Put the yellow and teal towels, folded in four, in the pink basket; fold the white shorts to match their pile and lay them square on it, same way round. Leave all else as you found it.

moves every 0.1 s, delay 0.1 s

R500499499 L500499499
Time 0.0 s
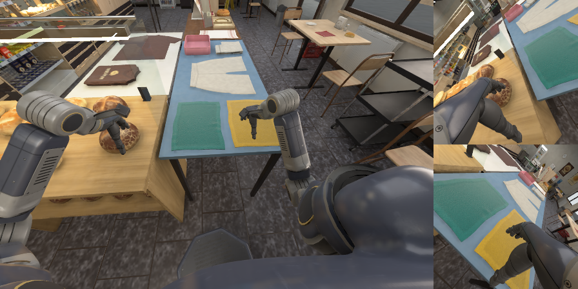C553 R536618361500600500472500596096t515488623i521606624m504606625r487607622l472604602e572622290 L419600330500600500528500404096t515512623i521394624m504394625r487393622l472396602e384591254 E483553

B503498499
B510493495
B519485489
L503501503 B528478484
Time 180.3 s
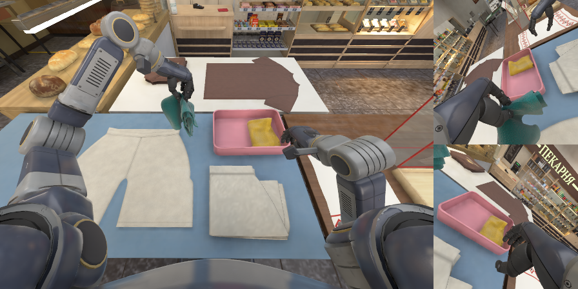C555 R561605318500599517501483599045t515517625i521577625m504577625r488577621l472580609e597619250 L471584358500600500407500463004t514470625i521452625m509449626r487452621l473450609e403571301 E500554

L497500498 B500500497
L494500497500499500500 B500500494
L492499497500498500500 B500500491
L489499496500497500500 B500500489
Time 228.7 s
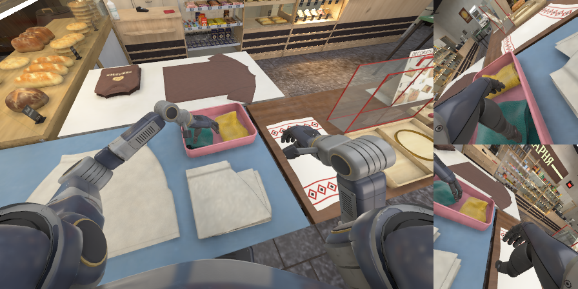C555 R561605318500599517501483599045t515517625i521577625m504577625r488577621l472580609e597619250 L488636356508600503411508455096t515512623i521394624m504393625r487393621l472397603e407600290 E500554

L497500498501497499500t500489501i500517501m500513500r500513500l500510505
L496500497501495499500t500485501i500515501m500513501r500513500l500510505
L495499497501493499500t500487500i500513500m500513500r500513500l500511503
L495499498501492499500t500488500i500513500m500512500r500513500l500511502
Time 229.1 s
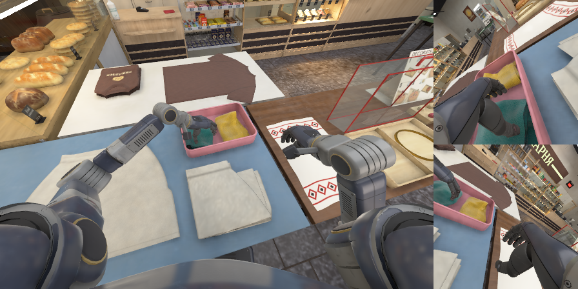C555 R561605318500599517501483599045t515517625i521577625m504577625r488577621l472580609e597619250 L487636355509599505415510448071t515497624i521412625m504409625r488408621l473409609e405602287 E500554

L495500497501493499500t500487500i500512500m500512500r500513500l500513501
L495500497501493499500t500488500i500505500m500512500r500512500l500509500
L495499498502493499500t500490500i500505500m500505500r500505500l500503500
L495499498502493499500t500497500m500505500r500505500l500502500
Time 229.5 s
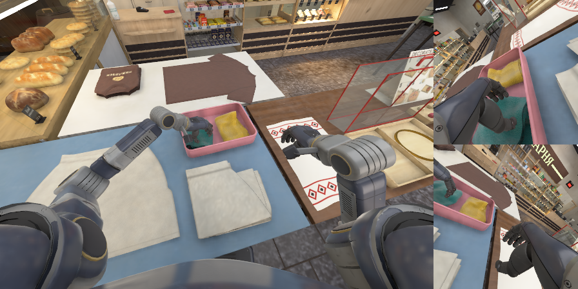C555 R561605318500599517501483599045t515517625i521577625m504577625r488577621l472580609e597619250 L485636355509599508421512440047t515484624i521423625m504422625r488422621l473422610e404604284 E500554

L495499497501493499500t500498500m500503500e497503492
L495500497501493499500t500495500i500503500e497503492
L495500497501493499500t500498500i501500500e498505492
L495499497501493499500t500494499i500503500m500502500
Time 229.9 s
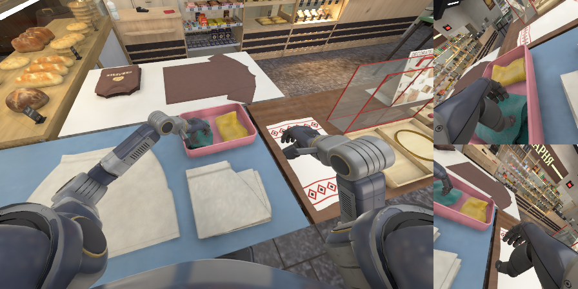C555 R561605318500599517501483599045t515517625i521577625m504577625r488577621l472580609e597619250 L483636354510599511428515432038t515480624i521427625m504426625r488425621l473423610e403606280 E500554

L496499497501493499500t500502500i500499500m500501500
L496499498501493499500t500502500m500499500
L496499498501494499500m500499500
L497500498501496499500
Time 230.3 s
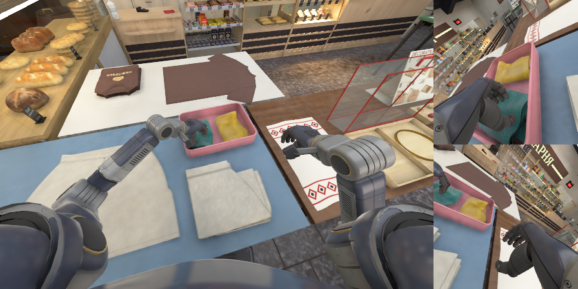C555 R561605318500599517501483599045t515517625i521577625m504577625r488577621l472580609e597619250 L481636354511598514437517425039t515480624i521426625m504426625r488425621l473423610e403610276 E500554

L498500498
L499499499500499500500
hold
hold
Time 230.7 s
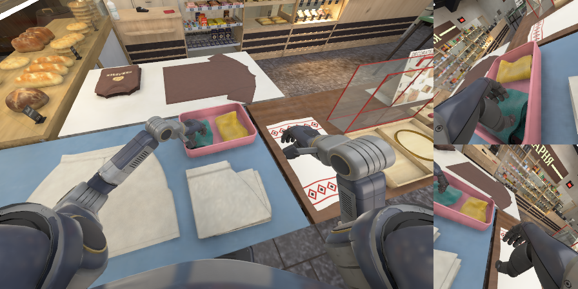C555 R561605318500599517501483599045t515517625i521577625m504577625r488577621l472580609e597619250 L480636354511598514438518423039t515480624i521426625m504426625r488425621l473423610e404611275 E500554

hold
L499503497499502498500
L499505496498505495500
L499508496497507493500
L498510496496507493500
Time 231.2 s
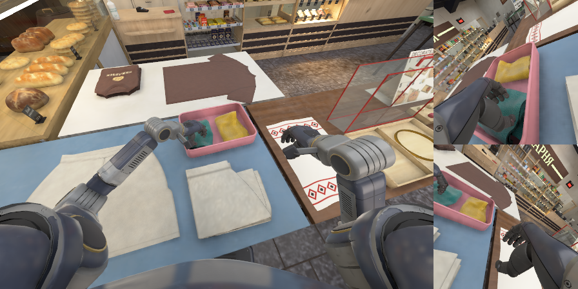C555 R561605318500599517501483599045t515517625i521577625m504577625r488577621l472580609e597619250 L480637353515598512436519425039t515480624i521426625m504426625r488425621l473423610e403611273 E500554

L499511496497505494500
L499511497499503496500e500502495
L500511498500502498500
L500512499
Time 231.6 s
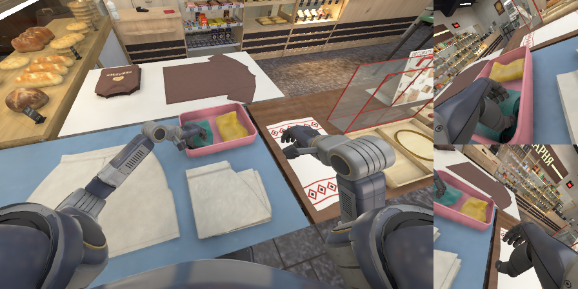C555 R561605318500599517501483599045t515517625i521577625m504577625r488577621l472580609e597619250 L480643351524597506432522430039t515480624i521426625m504426625r488425621l473423610e403612270 E500554

L500511499
L500509499
L500507499
L500505499
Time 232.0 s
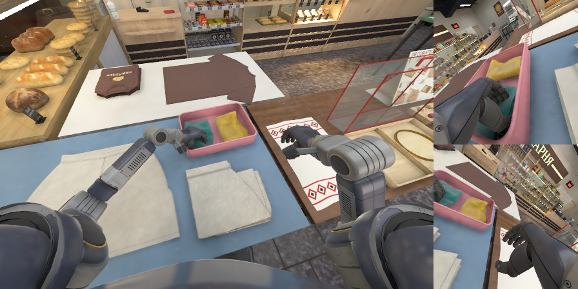C555 R561605318500599517501483599045t515517625i521577625m504577625r488577621l472580609e597619250 L480647351525597506432522430039t515480624i521426625m504426625r488425621l473423610e403614269 E500554

L499504499499500500500
hold
L500503499
Lr500501501
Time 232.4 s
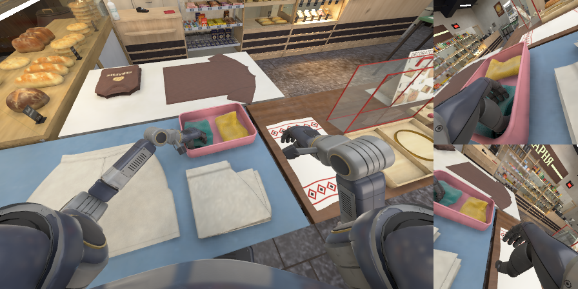C555 R561605318500599517501483599045t515517625i521577625m504577625r488577621l472580609e597619250 L480648352525597506432522430038t515480624i521426625m504426625r488425621l473423610e404614269 E500554

Lm500500501
hold
Lt499501501r500501500
hold
Lt499502500
L500504499497500503500t499502500
L501505500495500504500
Lm500499500
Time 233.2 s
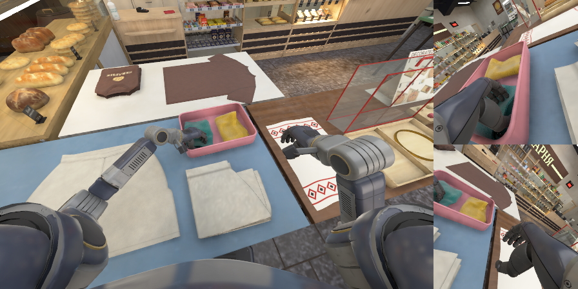C555 R561605318500599517501483599045t515517625i521577625m504577625r488577621l472580609e597619250 L480648352522597503431518430039t515480625i521426625m504427625r487426622l473423610e404613272 E500554

L500504499498500502500i501499501r500501500
hold
Lm499498501
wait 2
Li500499500
L500504499499502501500t499510499i499491499m499489501r500492500l500493500
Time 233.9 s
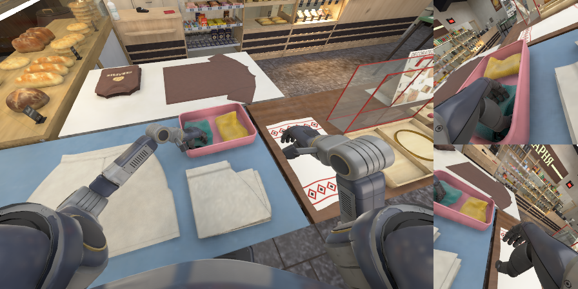C555 R561605318500599517501483599045t515517625i521577625m504577625r488577621l472580609e597619250 L480648352521598503431517429039t515481625i522426626m504426625r487426622l473423610e404612273 E500554

L501505499498504501500t499520499i499480499m499478501r501483500l500485499
L503505500498506501500t500531498i499470498m499470500r501476499l499479496
L504504500498506502500t501535495i500467494m500463496r501465496l500482494
L503504499498506502500t501535492i500482497m500469495r500470495l500489495
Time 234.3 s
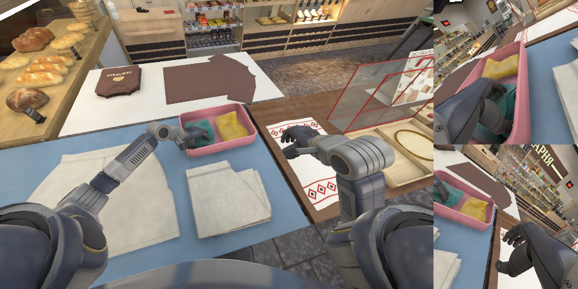C555 R561605318500599517501483599045t515517625i521577625m504577625r488577621l472580609e597619250 L481648352521598501427516434079t515496625i521401625m503403626r488407622l472406607e404611275 E500554

L502505499498506501500i500499501m501480495
L502503499499505501500t500511494i500507503m501505501r499500500
L502501500500504501500t500502499m501515504r499507503
L503500500500504500500t500496501m500515504r499509504
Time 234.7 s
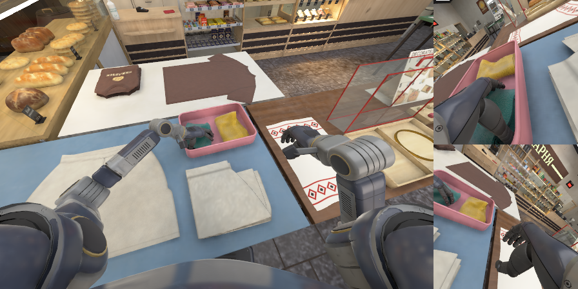C555 R561605318500599517501483599045t515517625i521577625m504577625r488577621l472580609e597619250 L483649352518598496421512440096t516524617i521395624m504388623r488387619l472397603e405609279 E500554

L503500500499504500500t500492504m500508502r500508503
L503500500499503501500t500489505r500507502
L503500500500503501500t500487505r500506501
L503500500500503500500t500487504r500505501
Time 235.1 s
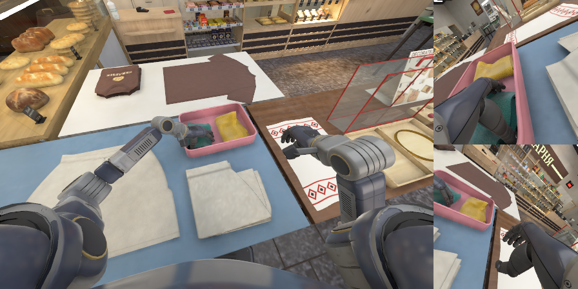C555 R561605318500599517501483599045t515517625i521577625m504577625r488577621l472580609e597619250 L484649352516599495418510444096t516518621i521396624m504395625r487394621l472397603e405608281 E500554

L503500500500503500500t499487504
L504501500500503500500t499488503
L504501500500503500500t498490502
L503502500500502500500r500498500
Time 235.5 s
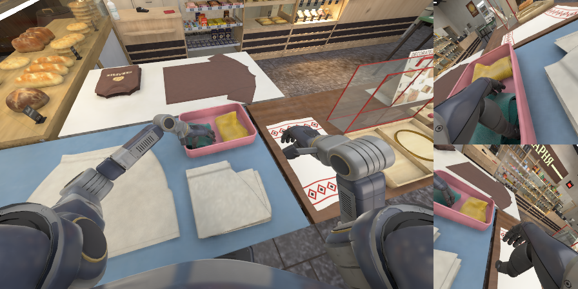C555 R561605318500599517501483599045t515517625i521577625m504577625r488577621l472580609e597619250 L485649353515599493415509447096t517508624i521396624m504396625r487398622l472397603e406606284 E500554

L503502500500502500500
L504501500500502500500r500498499
L504502500500502500500t498497500
L503502500500502500500t498500499
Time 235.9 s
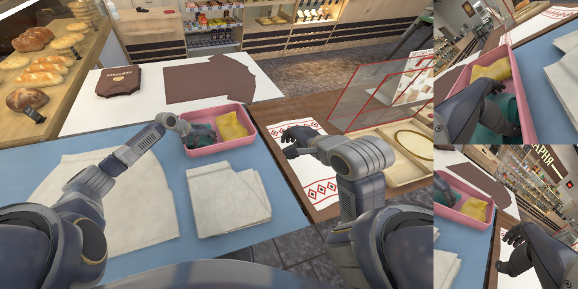C555 R561605318500599517501483599045t515517625i521577625m504577625r488577621l472580609e597619250 L487649353514599492414508450094t516505624i521396624m504396625r487396622l472397603e408605287 E500554

L503501500t498501499e501497504
L503501500501501499500
Lt499500500
hold
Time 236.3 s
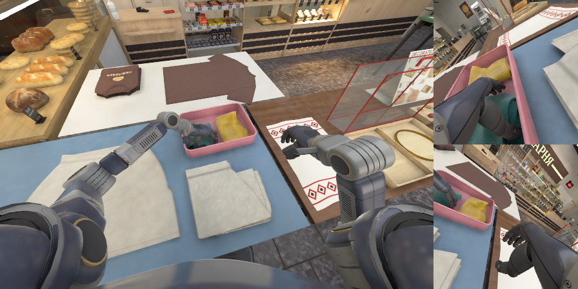C555 R561605318500599517501483599045t515517625i521577625m504577625r488577621l472580609e597619250 L488649353513599492413508452096t515507623i521396624m504396625r487396621l472397603e408604288 E500554

Lt500499500
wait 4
L500501499500500500500
hold
hold
Lt500498501
L500500499
hold
Lt500499500
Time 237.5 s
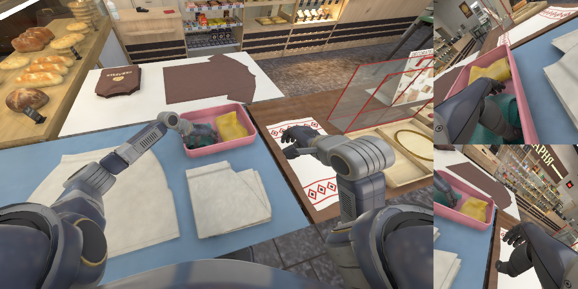C555 R561605318500599517501483599045t515517625i521577625m504577625r488577621l472580609e597619250 L487649353513599491413507452096t515507624i521396624m504396625r487396621l472397603e408604288 E500554

hold
Lt501499500
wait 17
L500497499
L500493500
L501489500
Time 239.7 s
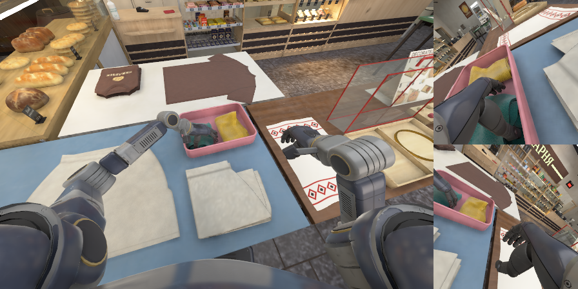C555 R561605318500599517501483599045t515517625i521577625m504577625r488577621l472580609e597619250 L487648353513599491413507452096t516507623i521396624m504396625r487396621l472397603e408604288 E500554

L501485500t499503500
L500483500t499504500
L500484500
L501486500
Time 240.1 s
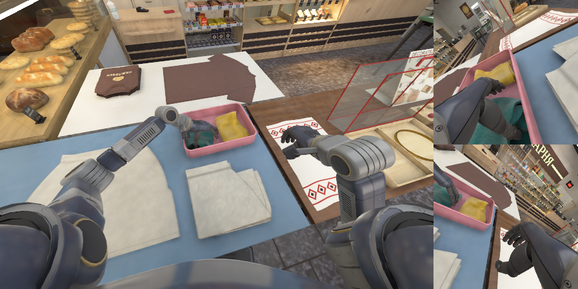C555 R561605318500599517501483599045t515517625i521577625m504577625r488577621l472580609e597619250 L488642354513599492413508452096t515510624i521396624m504396625r487396621l472397603e407602289 E500554

L501487500
L500490500
L500494499
L500497499
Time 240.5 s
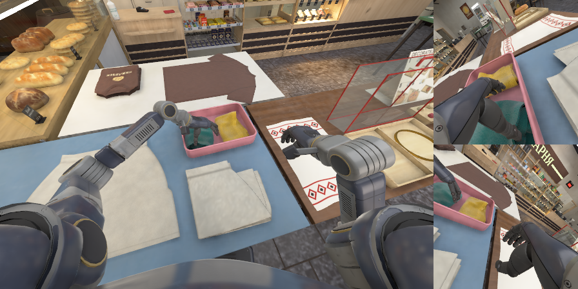C555 R561605318500599517501483599045t515517625i521577625m504577625r488577621l472580609e597619250 L488637354513599492413508452096t515510624i521396624m504396625r487396621l472397603e407600291 E500554

hold
hold
hold
L499499500500501501500t500493501i500507501m500504500r500505500l500503502
L499499502t500485501i500515501m500512500r500513500l500509504
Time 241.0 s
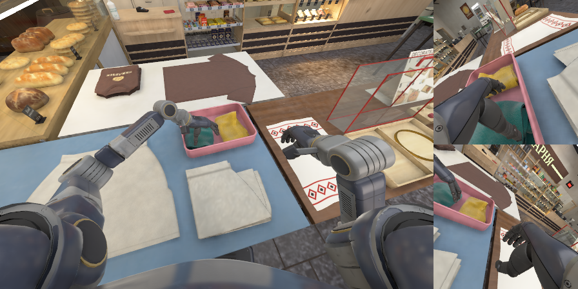C555 R561605318500599517501483599045t515517625i521577625m504577625r488577621l472580609e597619250 L488637354513599492413508452096t515510624i521396624m504396625r487396621l472397603e407600291 E500554

L499498504501501502500i500514501m500512500r500513500l500509504
L500498504501502504500t500489500i500511500m500512500r500513500l500507503
L500499504500503504500t500490500i500511500m500512500r500513500l500509503
L499499504500502504500t500488500i500510500m500512500r500513500l500515502e503490510
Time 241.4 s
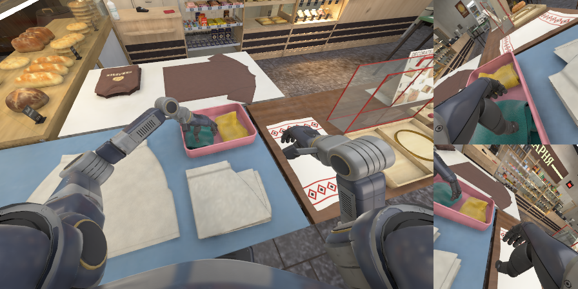C555 R561605318500599517501483599045t515517625i521577625m504577625r488577621l472580609e597619250 L488636357508599492411503455065t515493625i521414626m504412625r487414621l473408608e409597294 E500554

L499498504501502504500t500489500i500511500m500512500r500512500l500515501e503490509
L499498505501502504500t500490500i500512500m500512500r500512500l500511500e504492508
L499499505500502503500t500491500i500512500m500512500r500512500l500510500e505493508
L500499504500502503500t500491500i500513500m500512500r500512500l500512500
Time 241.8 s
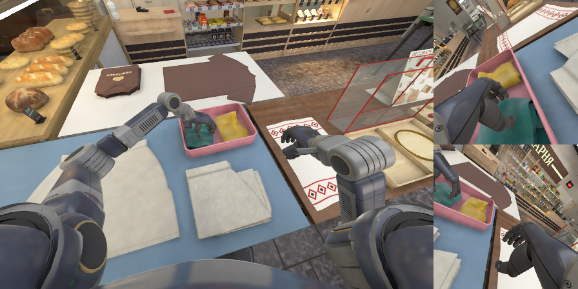C555 R561605318500599517501483599045t515517625i521577625m504577625r488577621l472580609e597619250 L487636359502600492409498458037t515480625i521429626m504427625r487430621l473425609e410593298 E500554

L499499505501502504500t500490500i500506500m500511500r500505500l500510500
L499499505501503504500t500495500i500506500m500505500r500504500l500505500
L499498504500503504500t500495500m500504500l500502500
L499498504500502504500t500497499i500504499l500501500
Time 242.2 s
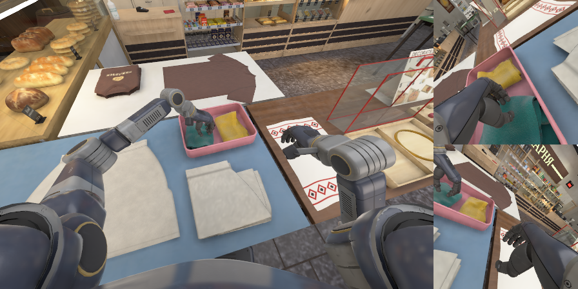C555 R561605318500599517501483599045t515517625i521577625m504577625r488577621l472580609e597619250 L487635362495600492408493461020t515472625i521437626m504437626r487437621l473435609e412590301 E500554

L499499504501502504500t500490497i500505498m500504499
L499499505501502504500t500498500i501500500m500501500
L499499505500502504500
L499499504500502503500i500497501m500499500
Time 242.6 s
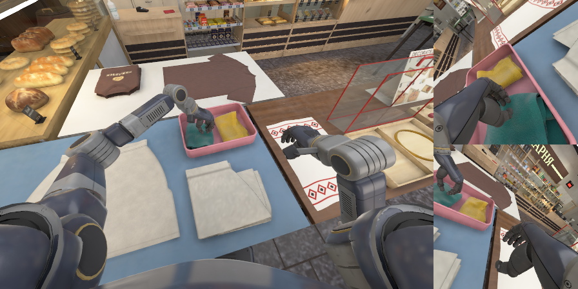C555 R561605318500599517501483599045t515517625i521577625m504577625r488577621l472580609e597619250 L486635364489599493408487464013t515467624i521439625m504439625r487437621l473435609e415587304 E500554

L499499504501502503500t500501500m500499500
L499499503501502503500
L499499502500501502500
L500499501500501502500
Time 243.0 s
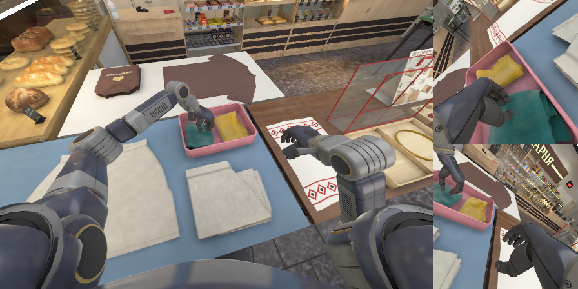C555 R561605318500599517501483599045t515517625i521577625m504577625r488577621l472580609e597619250 L486635366485599494407484466015t515468624i521438626m504438625r487437621l473435609e417585305 E500554

hold
hold
hold
L499502499
L499505499500501500500
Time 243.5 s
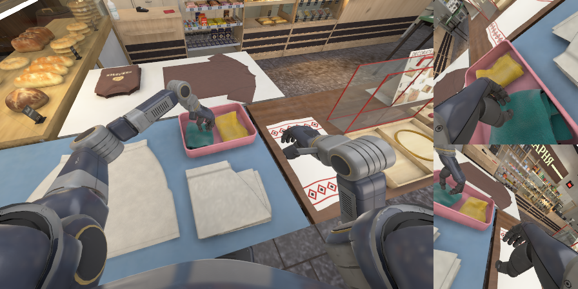C555 R561605318500599517501483599045t515517625i521577625m504577625r488577621l472580609e597619250 L486635366484598494407483467015t515468624i521438626m504438625r487437621l473435609e418585306 E500554

L499508499500502500500
L500510498500502500500
L500511498501503500500
L499511498501504500500
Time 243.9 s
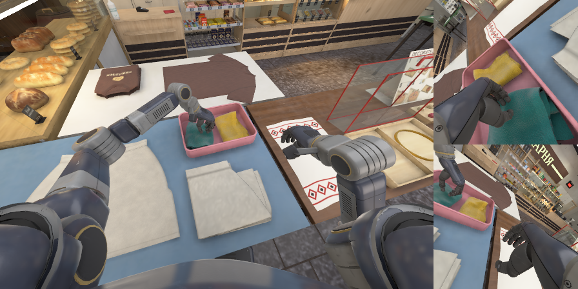C555 R561605318500599517501483599045t515517625i521577625m504577625r488577621l472580609e597619250 L486639366483598494406482469015t515468624i521438626m504438625r487437621l473435609e418586306 E500554

L499511499500504500500
L500511499500504499500
L500510499500504499500
L500508499500503499500
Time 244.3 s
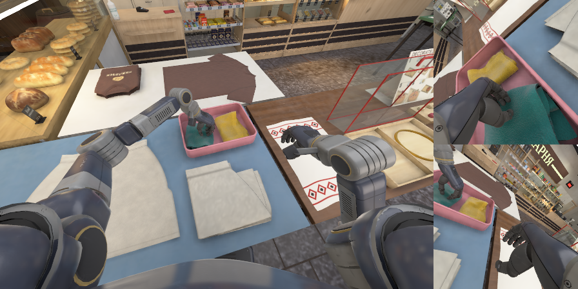C555 R561605318500599517501483599045t515517625i521577625m504577625r488577621l472580609e597619250 L486644366484599496405483475015t515468624i521438626m504438625r487437621l473435609e420589305 E500554

L500506498501503499500
L499504498
L499503499500501499500
hold
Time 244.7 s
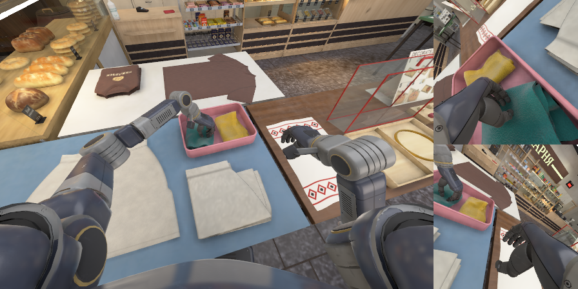C555 R561605318500599517501483599045t515517625i521577625m504577625r488577621l472580609e597619250 L486646366485599498403484479015t515468624i521439625m504439625r487438621l473435609e420590305 E500554

hold
Li501499500m500498501
Lt499499500
hold
Lm499498501
hold
Lm499497501r501500501
L501502500500499501500e502497502
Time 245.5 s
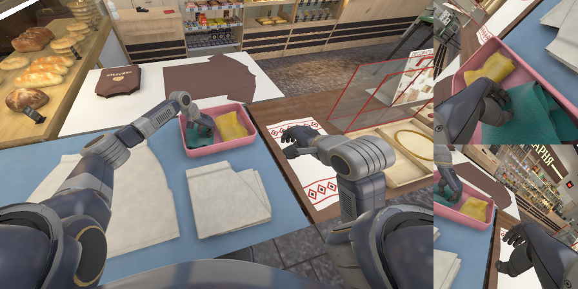C555 R561605318500599517501483599045t515517625i521577625m504577625r488577621l472580609e597619250 L486647366485599498403485479014t515468624i521439625m504439625r487438621l473435609e420591305 E500554

L502502501500498501500m500497501e503496503
L503502503499497500500i500498501
L504502505499496500500
L505502505500495500500r499499500
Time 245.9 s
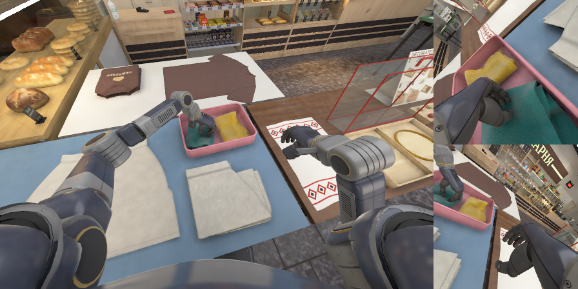C555 R562605318500599517501483599045t515517625i521577625m504577625r488577621l472580609e597619250 L487647368485599496404485475014t515469624i521439625m504439625r488438622l473435609e422589306 E500554

L506502505500495500500m500497502
L505502505500496500500i500497501
L505502505500496501500m500496502
L505502506500495501500r500499500
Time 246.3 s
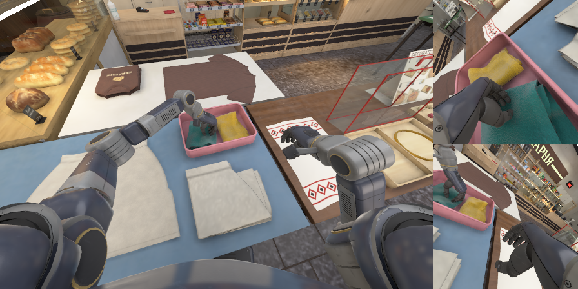C555 R561605318500599517501483599045t515517625i521577625m504577625r488577621l472580609e597619250 L490647371485599495406484469015t515468624i521439625m504439625r487438622l473435609e424589307 E500554

L505503506500495500500
L505503505500495500500t500499500
L505503505499495500500i500496501
L505503505499496500500
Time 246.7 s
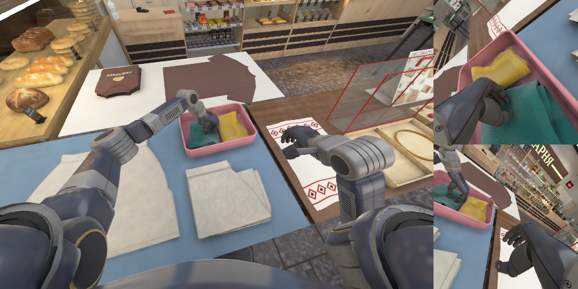C555 R561605318500599517501483599045t515517625i521577625m504577625r488577621l472580609e597619250 L492647373486599494409484462015t515469625i521439625m504439625r488438622l473435609e427588309 E500554

L504503504500497501500i499496501
L503503503500497501500t500498500
L502503502m500496501
L501503500500499500500
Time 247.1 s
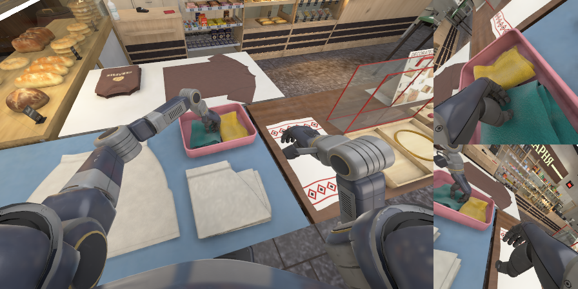C555 R561605318500599517501483599045t515517625i521577625m504577625r488577621l472580609e597619250 L494647375485599493410484459014t515468625i520439625m504439625r488438622l473435609e430588310 E500554

Li500495501
L499503499i501495501
Lm500496502
Lt500499499
L498503499500498500500
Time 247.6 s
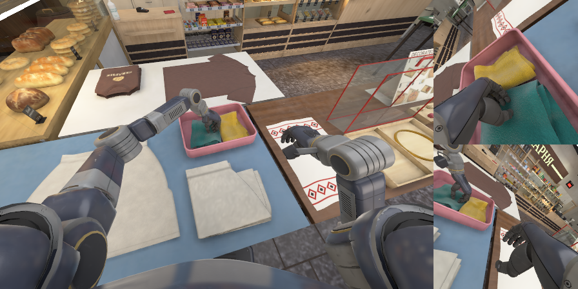C555 R561605318500599517501483599045t515517625i521577625m504577625r488577621l472580609e597619250 L494647375485599493410484459014t515468625i521438625m504438625r488437622l473435609e429588310 E500554

L496503499500497500500
L495503499500496500500
L494504499500496500500m500497501
L493504499499496500500t501501500
